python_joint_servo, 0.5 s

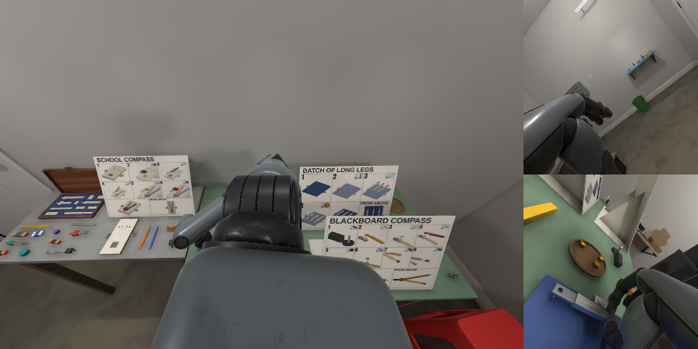R joints -9 60 -33 111 79 -97 -144, 215 -322 29, -10 18 -98, -98 14 12, 1, tips 17 33 107, 25 55 109, 6 45 63, -14 43 56. L joints -22 28 -2 126 -7 -47 35, 498 383 239, 39 15 -91, -89 -19 -42, 96, tips 17 13 122, 29 -106 123, 6 -107 125, -18 -107 121. Torso joints 785. Base. Head -85 45. Camera 57 -81 762, 6 -70 -71, -100 -9 0
right.servo_j([-0.150, 1.054, -0.584, 1.943, 1.376, -1.690, -2.521])
right.gripper.move(0.001)
right.move_thumb(0.017, 0.033, 0.107)
right.move_index(0.025, 0.055, 0.109)
right.move_middle(0.006, 0.045, 0.063)
right.move_ring(-0.014, 0.043, 0.056)
left.servo_j([-0.378, 0.495, -0.035, 2.199, -0.120, -0.818, 0.605])
left.gripper.move(0.096)
left.move_thumb(0.017, 0.013, 0.122)
left.move_index(0.029, -0.106, 0.123)
left.move_middle(0.006, -0.107, 0.125)
left.move_ring(-0.018, -0.107, 0.121)
torso.move(0.785)
base.move(0.000, 0.000, 0.000)
head.move(-1.482, 0.788)

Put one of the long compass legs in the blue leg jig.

right.servo_j([-0.141, 1.037, -0.601, 1.913, 1.360, -1.680, -2.532])
right.gripper.move(0.000)
right.move_thumb(0.019, 0.042, 0.103)
right.move_index(0.024, 0.046, 0.103)
right.move_ring(-0.013, 0.042, 0.056)
left.move_index(0.029, -0.106, 0.124)
